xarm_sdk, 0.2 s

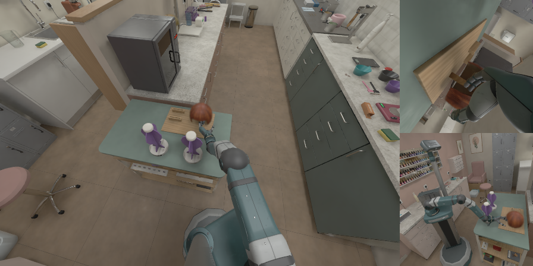R 296 732 85, 78 57 -26, -59 80 0, 62, tips 15 8 124, 21 86 125, 4 85 125. Base. Head 63 57. Camera -28 235 891, 25 48 -84, 89 -46 0
arm.set_servo_cartesian([296.1, 731.6, 85.4, -179.6, 75.0, -143.2])
arm.set_gripper_position(552)
arm.move_thumb(15.1, 8.0, 124.4)
arm.move_index(21.4, 85.6, 125.2)
arm.move_middle(4.3, 85.1, 125.0)
base.move(0.0, 0.0, 0.0)
head.move(62.9, 57.4)

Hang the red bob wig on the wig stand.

arm.set_servo_cartesian([307.5, 747.3, 80.1, -179.6, 74.9, -143.7])
arm.set_gripper_position(489)
arm.move_thumb(15.1, 14.0, 124.4)
arm.move_index(21.4, 79.6, 125.2)
arm.move_middle(4.3, 79.1, 125.0)
